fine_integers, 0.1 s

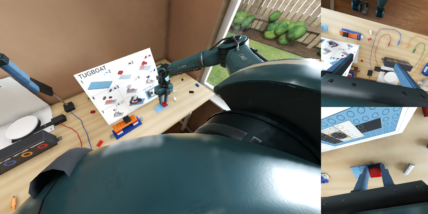R 433 -332 802, -15 13 -98, 0 -99 -13, 31. L 426 143 1170, 0 0 -100, 0 100 0, 110. Base. Head -37 54. Camera 88 -45 1348, 47 -36 -80, -61 -79 0
43288,-33204,80211,-29993,-167,2294,3080,42613,14267,117033,29,-31407,2,11000,0,0,0,-6528,9339

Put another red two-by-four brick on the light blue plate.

43161,-32990,80221,-30024,-132,2238,91,42610,14270,117054,32,-31408,2,11000,-17,-6,-1,-6521,9333
